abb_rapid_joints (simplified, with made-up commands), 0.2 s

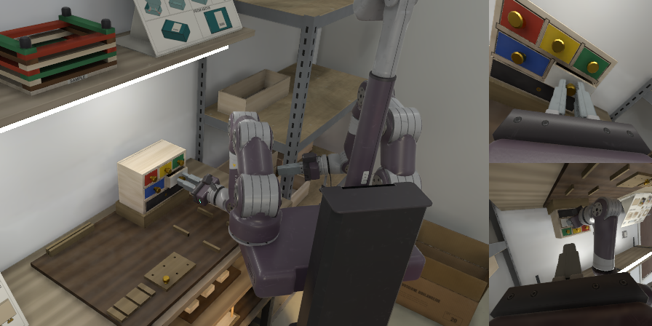R joints 4 24 49 98 -80 -74 9, 421 0 211, 26 93 -26, -96 28 1, 0. L joints -6 60 33 96 50 -96 -154, 510 314 137, 72 69 0, 65 -68 34, 19. Torso joints 772. Base. Camera -866 490 1042, 83 -23 -51, -22 -97 8
T_ROB_R: MoveAbsJ [3.6,24.4,48.8,98.5,-80.0,-73.6,9.1], v10, fine, tool0;
T_ROB_R: g_MoveTo 0.0;
T_ROB_L: MoveAbsJ [-5.8,60.0,32.7,95.9,49.7,-95.5,-153.6], v10, fine, tool0;
T_ROB_L: g_MoveTo 19.3;
Set_torso [771.7];
Set_base [0.0,0.0,0.0];

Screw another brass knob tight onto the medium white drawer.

T_ROB_R: g_MoveTo 0.4;
T_ROB_L: MoveAbsJ [-5.8,59.6,33.4,95.5,49.6,-95.4,-147.8], v20, fine, tool0;
T_ROB_L: g_MoveTo 16.6;
